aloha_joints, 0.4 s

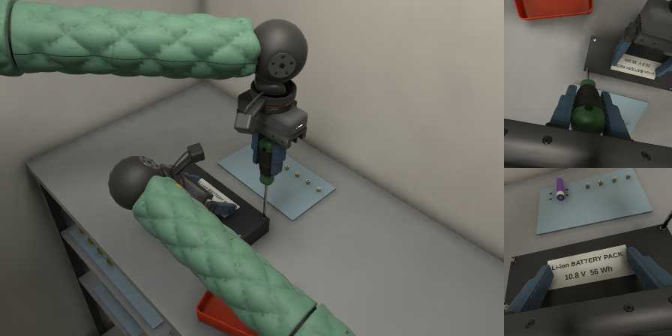R joints 38 20 -58 97 -8 -99 85, 826 -87 56, 61 -44 -65, -59 -81 0, 100. L joints 82 7 -93 80 82 -85 -142, 790 -198 192, 0 0 -100, 58 81 0, 32. Torso joints 844. Base. Camera 208 -237 698, 74 8 -67, 14 -99 4
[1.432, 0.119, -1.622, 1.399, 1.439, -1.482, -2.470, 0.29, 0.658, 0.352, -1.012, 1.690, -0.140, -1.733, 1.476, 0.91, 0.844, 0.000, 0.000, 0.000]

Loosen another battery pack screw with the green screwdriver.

[1.401, 0.115, -1.587, 1.395, 1.399, -1.499, -1.616, 0.00, 0.656, 0.351, -1.010, 1.683, -0.134, -1.725, 1.477, 0.91, 0.843, 0.000, 0.000, 0.000]
